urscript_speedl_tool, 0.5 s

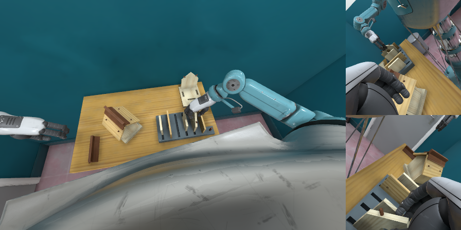R 106 517 250, 0 100 0, -99 0 -16, 22, tips 15 28 124, 21 65 126, 4 65 126. L -409 412 117, 0 100 0, -98 0 -19, 38, tips 15 -20 124, 21 -73 125, 4 -73 125. Base. Camera 651, 0 90 44, 100 0 0

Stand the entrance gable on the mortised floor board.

speedl(in_tool([0.000, 0.000, 0.001, 0.00, 0.00, 0.00]), a=5) # right
rq_move(234) # right
set_thumb([0.000, 0.016, 0.000]) # right
set_index([0.000, -0.017, 0.000]) # right
set_middle([0.000, -0.018, 0.000]) # right
speedl(in_tool([0.000, 0.000, 0.000, 0.00, 0.00, 0.00]), a=5) # left
rq_move(154) # left
set_thumb([0.000, 0.000, 0.000]) # left
set_index([0.000, 0.000, 0.000]) # left
set_middle([0.000, 0.000, 0.000]) # left
set_base([0.000, 0.000, 0.000])
